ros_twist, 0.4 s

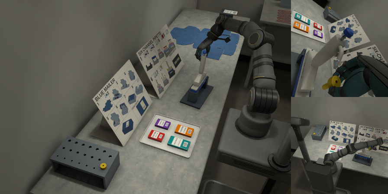R 389 -356 214, 0 0 -100, 69 73 0, 16, tips 13 24 104, 20 54 105, 5 52 105. Base. Camera 172 975 991, 30 -72 -63, -92 -39 2

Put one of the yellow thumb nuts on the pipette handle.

twist: {linear: {x: -0.032, y: -0.018, z: -0.065}, angular: {x: 0.00, y: -0.01, z: 0.02}}
gripper: {position: 0.002}
thumb: {thumb_x: -0.003, thumb_y: 0.001, thumb_z: 0.000}
index: {index_x: 0.000, index_y: 0.000, index_z: 0.000}
middle: {middle_x: 0.000, middle_y: 0.000, middle_z: 0.000}
cmd_vel: {linear: {x: 0.000, y: 0.000}, angular: {z: 0.000}}
